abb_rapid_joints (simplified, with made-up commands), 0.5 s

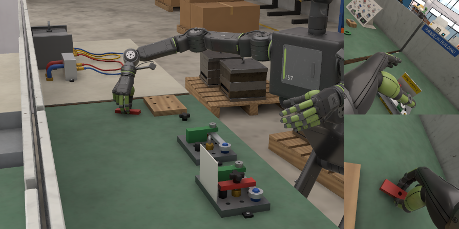R joints 79 84 -95 55 134 -63 -75, 410 -621 19, -1 0 -100, 84 55 -1, 23, tips 15 26 124, 24 64 125, 6 64 126, -10 40 63, -21 40 57. L joints 24 39 9 126 50 -70 84, 517 257 265, 53 -78 -32, -83 -56 -1, 96, tips 15 12 123, 21 -106 124, 4 -106 125, -13 -107 122, -28 -104 102. Torso joints 387. Base. Camera 1610 1066 710, -61 -72 -33, -76 65 -1
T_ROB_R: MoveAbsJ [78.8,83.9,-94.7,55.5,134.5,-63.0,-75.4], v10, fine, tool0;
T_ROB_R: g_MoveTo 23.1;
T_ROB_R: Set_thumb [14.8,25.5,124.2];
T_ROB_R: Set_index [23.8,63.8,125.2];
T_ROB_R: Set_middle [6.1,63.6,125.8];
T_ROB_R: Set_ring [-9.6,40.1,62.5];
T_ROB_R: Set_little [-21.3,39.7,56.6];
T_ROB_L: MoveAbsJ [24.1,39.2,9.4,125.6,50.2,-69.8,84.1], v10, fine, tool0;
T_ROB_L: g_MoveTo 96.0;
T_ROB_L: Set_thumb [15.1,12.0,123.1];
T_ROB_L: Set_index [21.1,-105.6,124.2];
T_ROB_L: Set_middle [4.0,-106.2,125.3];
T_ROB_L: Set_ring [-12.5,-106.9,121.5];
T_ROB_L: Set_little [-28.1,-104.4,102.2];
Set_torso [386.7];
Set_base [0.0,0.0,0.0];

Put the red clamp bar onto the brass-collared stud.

T_ROB_R: MoveAbsJ [81.8,85.1,-92.4,57.1,130.3,-65.9,-71.9], v60, fine, tool0;
T_ROB_R: g_MoveTo 8.5;
T_ROB_R: Set_thumb [15.9,41.2,120.3];
T_ROB_R: Set_index [22.8,56.6,123.0];
T_ROB_R: Set_middle [5.6,54.2,121.9];
T_ROB_R: Set_ring [-9.5,40.6,57.3];
T_ROB_R: Set_little [-20.8,40.6,52.8];
T_ROB_L: MoveAbsJ [24.0,39.2,9.5,125.5,50.3,-69.8,84.0], v10, fine, tool0;
Set_base [-0.1,0.0,0.0];
